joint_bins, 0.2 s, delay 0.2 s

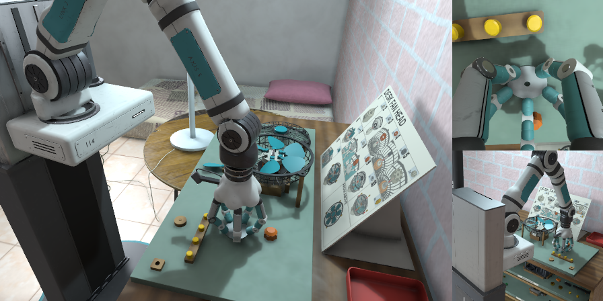R joints 1 34 115 0 31 -41, 532 -7 34, 0 0 -100, 76 65 0, 43, tips 0 -28 145, 29 -9 146, 18 24 146, -18 24 146, -29 -10 146. Torso joints 674. Base. Camera 731 -505 567, -35 78 -52, 91 41 0

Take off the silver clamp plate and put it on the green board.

128 128 128 128 128 128 102 128 126 128 130 127 128 130 130 128 126 130 128 126 128 128 128 128 128 128
